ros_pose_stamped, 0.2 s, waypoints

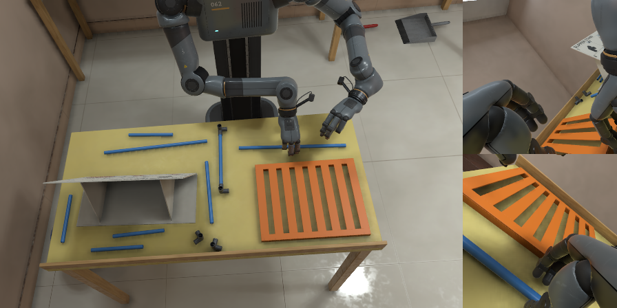R 459 158 803, 0 2 -100, 100 -4 0, 32, tips 17 23 124, 26 71 125, 6 71 125, -13 40 66. L 497 265 930, 45 -45 -77, -55 54 -64, 32, tips 17 -22 124, 26 -71 125, 6 -70 125, -13 -40 67. Base. Camera 1200 -51 2051, -51 -1 -86, 8 99 -6
right_pose: {position: {x: 0.4591, y: 0.1578, z: 0.8030}, orientation: {x: -0.723, y: -0.691, z: -0.004, w: 0.007}}
right_gripper: {position: 0.0316}
right_thumb: {thumb_x: 0.0172, thumb_y: 0.0227, thumb_z: 0.1238}
right_index: {index_x: 0.0257, index_y: 0.0709, index_z: 0.1245}
right_middle: {middle_x: 0.0056, middle_y: 0.0708, middle_z: 0.1247}
right_ring: {ring_x: -0.0131, ring_y: 0.0402, ring_z: 0.0664}
left_pose: {position: {x: 0.4969, y: 0.2646, z: 0.9297}, orientation: {x: -0.363, y: 0.868, z: -0.314, w: 0.129}}
left_gripper: {position: 0.0317}
left_thumb: {thumb_x: 0.0166, thumb_y: -0.0224, thumb_z: 0.1238}
left_index: {index_x: 0.0257, index_y: -0.0709, index_z: 0.1248}
left_middle: {middle_x: 0.0056, middle_y: -0.0704, middle_z: 0.1246}
left_ring: {ring_x: -0.0131, ring_y: -0.0400, ring_z: 0.0667}
base: {forward: 0.0000, left: 0.0000, turn_left: 0.000}

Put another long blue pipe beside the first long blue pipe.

right_pose: {position: {x: 0.4602, y: 0.1521, z: 0.8255}, orientation: {x: -0.722, y: -0.691, z: -0.008, w: 0.002}}
right_gripper: {position: 0.0312}
right_thumb: {thumb_x: 0.0171, thumb_y: 0.0239, thumb_z: 0.1236}
right_index: {index_x: 0.0254, index_y: 0.0709, index_z: 0.1250}
right_middle: {middle_x: 0.0056, middle_y: 0.0705, middle_z: 0.1248}
right_ring: {ring_x: -0.0132, ring_y: 0.0402, ring_z: 0.0665}
left_pose: {position: {x: 0.4969, y: 0.2645, z: 0.9298}, orientation: {x: -0.363, y: 0.868, z: -0.314, w: 0.129}}
left_gripper: {position: 0.0316}
left_thumb: {thumb_x: 0.0168, thumb_y: -0.0220, thumb_z: 0.1236}
left_index: {index_x: 0.0258, index_y: -0.0713, index_z: 0.1246}
left_ring: {ring_x: -0.0131, ring_y: -0.0398, ring_z: 0.0667}
